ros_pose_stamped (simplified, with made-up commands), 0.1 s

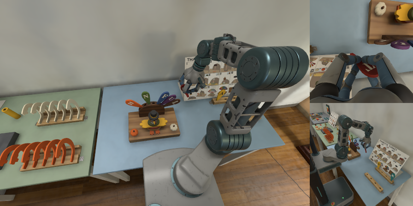R 484 -94 185, 1 17 -99, 69 71 13, 12, tips 0 -14 157, 14 0 156, 0 17 156, -16 0 157. Base. Head -7 54. Camera 13 154 742, 58 -8 -81, -13 -99 0
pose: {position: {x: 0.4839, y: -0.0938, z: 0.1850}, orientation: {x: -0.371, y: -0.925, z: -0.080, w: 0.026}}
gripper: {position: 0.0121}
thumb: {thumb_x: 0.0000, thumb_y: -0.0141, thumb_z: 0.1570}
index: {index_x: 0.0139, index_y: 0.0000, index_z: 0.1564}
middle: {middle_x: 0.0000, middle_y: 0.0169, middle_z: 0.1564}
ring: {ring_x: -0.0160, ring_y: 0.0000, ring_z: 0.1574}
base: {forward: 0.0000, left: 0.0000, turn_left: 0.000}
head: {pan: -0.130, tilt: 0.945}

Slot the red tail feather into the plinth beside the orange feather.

pose: {position: {x: 0.5003, y: -0.0412, z: 0.1952}, orientation: {x: -0.374, y: -0.926, z: -0.043, w: 0.012}}
gripper: {position: 0.0000}
thumb: {thumb_x: 0.0000, thumb_y: -0.0046, thumb_z: 0.1523}
index: {index_x: 0.0019, index_y: -0.0010, index_z: 0.1504}
middle: {middle_x: -0.0020, middle_y: 0.0039, middle_z: 0.1504}
ring: {ring_x: -0.0001, ring_y: -0.0010, ring_z: 0.1490}
base: {forward: 0.0001, left: 0.0000, turn_left: 0.000}
